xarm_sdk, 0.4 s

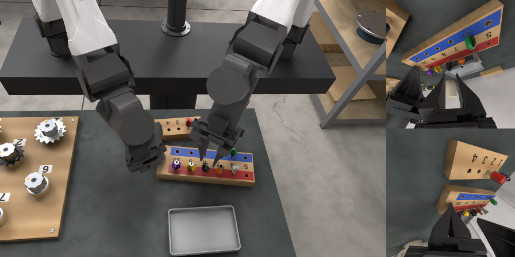R 365 -52 26, 26 48 -84, -19 87 45, 0. L 403 43 67, 51 -33 -79, 54 84 1, 25. Camera 684 -69 577, -57 14 -81, 9 99 10
right.set_servo_cartesian([364.7, -52.4, 25.5, 151.8, 18.4, -177.5])
right.set_gripper_position(0)
left.set_servo_cartesian([402.8, 43.2, 67.3, 179.3, 37.5, 146.6])
left.set_gripper_position(286)

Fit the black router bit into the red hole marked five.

right.set_servo_cartesian([364.6, -52.5, 25.8, 151.9, 18.4, -177.5])
left.set_servo_cartesian([403.7, 41.5, 64.4, 179.4, 37.8, 146.6])
